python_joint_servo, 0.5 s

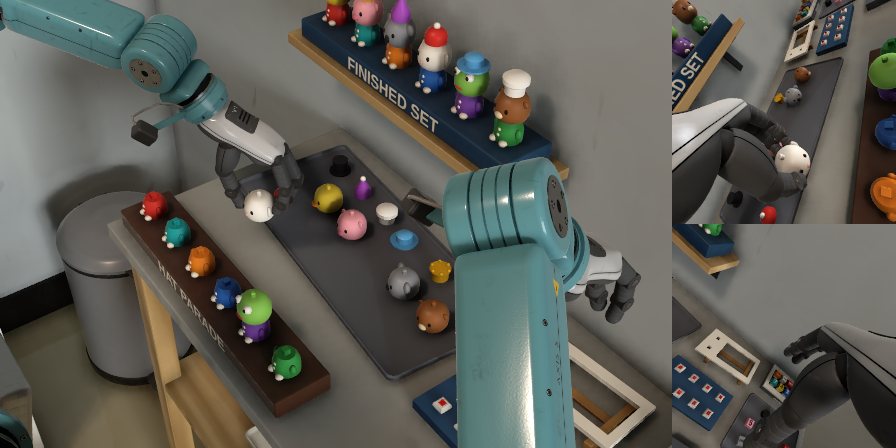R joints 95 54 -58 107 65 -91 46, 570 -274 250, 0 0 -100, 100 0 0, 96, tips 15 -12 123, 21 106 124, 4 106 125. L joints 109 55 -106 111 78 -43 18, 537 182 99, 0 0 -100, -74 68 0, 31, tips 16 -25 124, 23 -72 125, 5 -71 125. Torso joints 215. Base. Camera 120 -591 832, 43 61 -66, 82 -57 0
right.servo_j([1.658, 0.947, -1.020, 1.876, 1.137, -1.591, 0.802])
right.gripper.move(0.096)
right.move_thumb(0.015, -0.012, 0.123)
right.move_index(0.021, 0.106, 0.124)
right.move_middle(0.004, 0.106, 0.125)
left.servo_j([1.897, 0.960, -1.842, 1.934, 1.370, -0.756, 0.320])
left.gripper.move(0.031)
left.move_thumb(0.016, -0.025, 0.124)
left.move_index(0.023, -0.072, 0.125)
left.move_middle(0.005, -0.071, 0.125)
torso.move(0.215)
base.move(0.000, 0.000, 0.000)

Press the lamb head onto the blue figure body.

right.servo_j([1.659, 0.947, -1.020, 1.877, 1.137, -1.592, 0.803])
left.servo_j([1.913, 0.927, -1.818, 2.257, 1.110, -0.890, 0.744])
left.gripper.move(0.016)
left.move_thumb(0.019, -0.064, 0.107)
left.move_index(0.021, -0.052, 0.119)
left.move_middle(0.005, -0.050, 0.117)
